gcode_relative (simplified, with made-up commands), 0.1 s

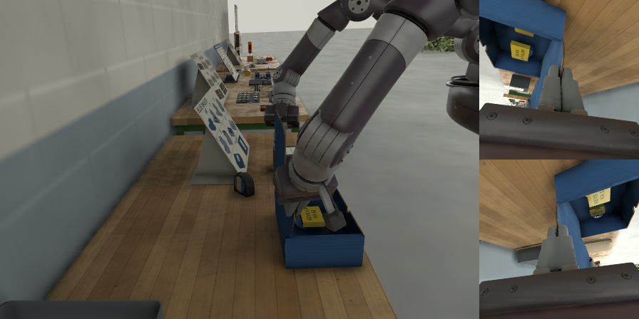R 574 -175 176, 14 60 -79, -98 21 -1, 2. L 570 174 173, 13 -61 -78, 98 22 0, 6. Base. Camera 638 818 505, 4 -94 -34, -100 -3 -4

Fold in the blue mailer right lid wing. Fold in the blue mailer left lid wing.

T1 G91 G1 X-7.3 Y3.0 Z-0.1 A0.2 B-0.3 C-7.3 S0.0
T2 G91 G1 X-7.9 Y-2.3 Z-0.1 A-0.1 B-0.4 C7.4 S0.0
